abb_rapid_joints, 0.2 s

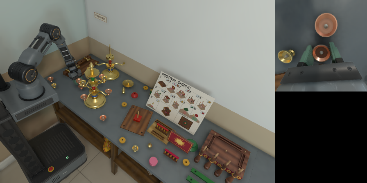R joints -24 58 107 -46 30 -30, 438 98 785, 4 -37 -93, -99 -12 0, 47. Torso joints 575. Base. Camera -99 -1030 1879, 55 46 -70, 71 -70 9
MoveAbsJ [-24.3,57.8,107.2,-45.7,29.8,-30.0], vmax, fine, tool0;
g_MoveTo 47.2;
Set_torso [575.4];
Set_base [0.0,0.0,0.0];

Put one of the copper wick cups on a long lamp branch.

MoveAbsJ [-24.1,54.1,108.6,-43.8,31.2,-33.6], vmax, fine, tool0;
g_MoveTo 44.2;
